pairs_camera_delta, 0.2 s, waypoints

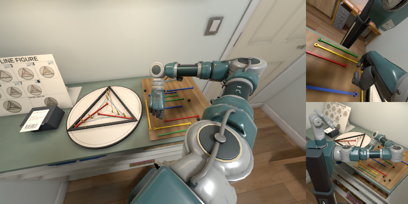R 36 67 543, 0 70 71, -4 71 -70, 6, tips 17 31 107, 18 62 108, 7 43 74, -10 40 66, -21 39 60. Base. Head -45 51. Camera 518, 0 -63 -78

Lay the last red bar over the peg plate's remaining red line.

position x=+51 y=+6 z=+4 rotation rx=-0.1 ry=-1.6 rz=-1.9 grip=+1 thumb thumb_x=+0 thumb_y=+0 thumb_z=+0 index index_x=+0 index_y=+0 index_z=+0 middle middle_x=+0 middle_y=+0 middle_z=+0 little little_x=+0 little_y=+0 little_z=+0 | base forward=+0 left=+0 turn_left=+0.0 | head pan=+0.1 tilt=+0.0
